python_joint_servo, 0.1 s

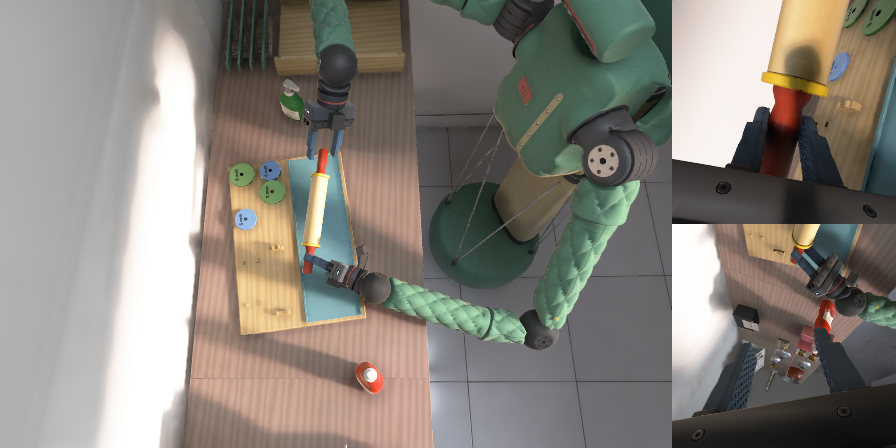R joints 102 41 -77 112 -90 70 161, 750 -15 508, 41 47 -78, -89 3 -45, 53. L joints 28 34 -32 105 -107 26 -102, 864 109 157, 66 -75 -8, -24 -11 -96, 27. Torso joints 922. Base. Camera 875 544 1607, -8 -33 -94, -93 37 -5
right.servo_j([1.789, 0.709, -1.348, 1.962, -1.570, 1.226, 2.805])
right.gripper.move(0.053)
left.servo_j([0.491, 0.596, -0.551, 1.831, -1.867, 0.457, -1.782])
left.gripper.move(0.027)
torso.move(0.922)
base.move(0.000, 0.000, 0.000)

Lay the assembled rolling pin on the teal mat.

left.servo_j([0.488, 0.619, -0.584, 1.817, -1.936, 0.457, -1.852])
left.gripper.move(0.000)
